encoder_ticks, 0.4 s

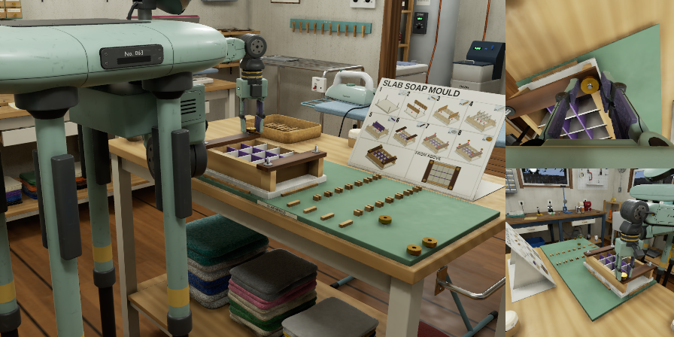R joints -74 114 81 94 66 97 -87, 689 194 963, 0 0 -100, 89 -45 0, 37. Torso joints 585. Base. Camera -531 -917 1354, 71 64 -31, 67 -74 1
1205,3342,2969,3119,2795,3148,1064,37,585,0,0,2048

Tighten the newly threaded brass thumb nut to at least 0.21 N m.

1207,3328,2957,3121,2807,3159,627,0,585,0,0,2048
